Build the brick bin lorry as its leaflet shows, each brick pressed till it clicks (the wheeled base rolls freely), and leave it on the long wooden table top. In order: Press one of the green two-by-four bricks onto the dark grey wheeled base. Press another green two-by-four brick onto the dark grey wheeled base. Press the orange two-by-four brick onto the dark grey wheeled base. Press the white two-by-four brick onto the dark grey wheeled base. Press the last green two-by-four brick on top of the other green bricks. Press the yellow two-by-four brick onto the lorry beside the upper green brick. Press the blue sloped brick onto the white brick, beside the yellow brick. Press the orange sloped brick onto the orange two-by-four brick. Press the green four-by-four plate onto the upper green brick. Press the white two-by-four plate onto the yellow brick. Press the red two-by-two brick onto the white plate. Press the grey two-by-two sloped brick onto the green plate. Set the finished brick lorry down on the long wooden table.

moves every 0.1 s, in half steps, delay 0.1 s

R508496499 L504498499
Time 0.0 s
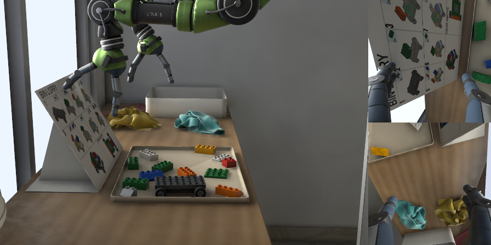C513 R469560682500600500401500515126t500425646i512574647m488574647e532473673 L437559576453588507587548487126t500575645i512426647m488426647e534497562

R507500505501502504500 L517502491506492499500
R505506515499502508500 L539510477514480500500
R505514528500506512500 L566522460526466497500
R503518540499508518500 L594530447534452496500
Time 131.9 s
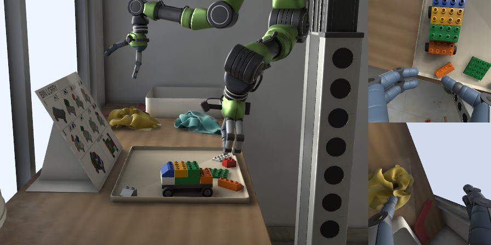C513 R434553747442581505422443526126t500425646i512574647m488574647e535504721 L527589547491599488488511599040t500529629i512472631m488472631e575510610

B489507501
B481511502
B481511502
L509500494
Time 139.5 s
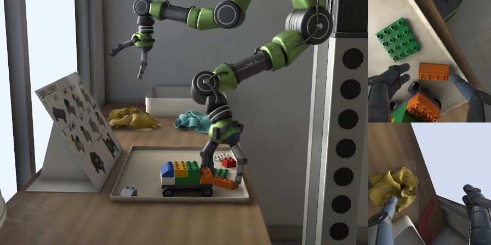C513 R440553743442581505422443526126t500425646i512574647m488574647e541504716 L527608562500600500574500433078t500548646i512453646m488453647e586511598

L504518497
L502520500
L502516500
hold
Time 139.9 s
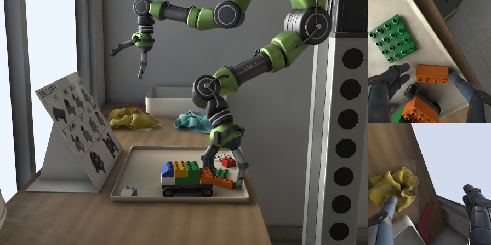C513 R440553742442581505422443526126t500425646i512574647m488574647e541504716 L527611562500600500574500433078t500548646i512453646m488453647e584511597

hold
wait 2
Lt500492500i500509500m500509500
Lt500488500i500512500m500512500
Lt500488500i500512500m500512500
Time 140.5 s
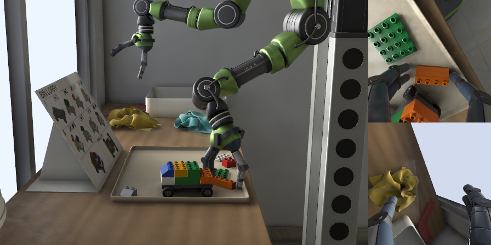C513 R440553743442581505422443526126t500425646i512574647m488574647e541504716 L527611562500600500574500433071t500545646i512457647m488457647e584511597

Lt500489500i500511500m500511500
Lt500491498i500506499m500506499
Lt500478495i500516497m500516497
Lt500466489i500526494m500526494
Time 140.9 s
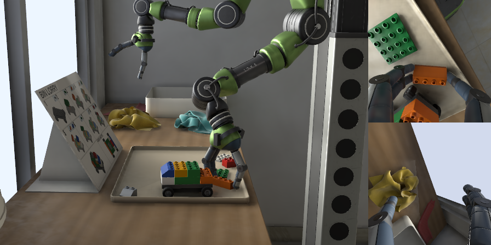C513 R440553743442581505422443526126t500425646i512574647m488574647e541504716 L527611562500600500574500433059t500539646i512462647m488463647e584511597

Lt500466489i500527493m500527493
L502498500t500465488i500530492m500530492
L502496500
L502484500
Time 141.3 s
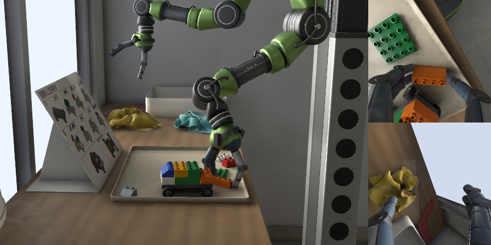C513 R440553742442581505422443526126t500425646i512574647m488574647e541504716 L527611562500600500574500433057t500537645i512462646m488463647e584511597

L502464500
L500440498
L499422496502506500500
L487418484502524500500
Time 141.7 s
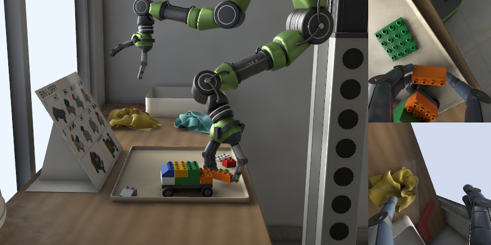C513 R440553742442581505422443526126t500425646i512574647m488574647e541504716 L527604562500600500574500432057t500537645i512462646m488463647e588510598

L470426469502554500500
L453444454502580502500
L443460445502594502500
L446474447500592502500
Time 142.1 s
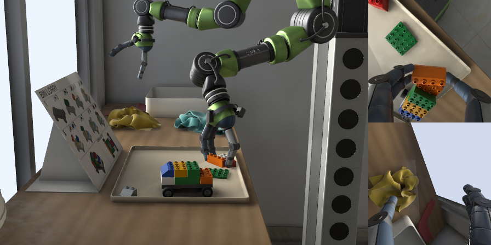C513 R440553743442581505422443526126t500425646i512574647m488574647e541504716 L521594556500600502546502411057t500536645i512462646m488463647e589510599

L455482455498578502500
L470488469498556502500
L485492482
hold
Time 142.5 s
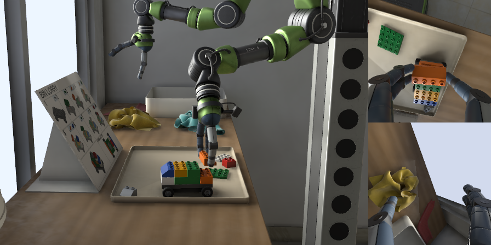C513 R440553742442581505422443526126t500425646i512574647m488574647e541504716 L515592550500600502512502401057t500536645i512462646m488463647e588510600

hold
hold
hold
L500510498500502500500
L500520498
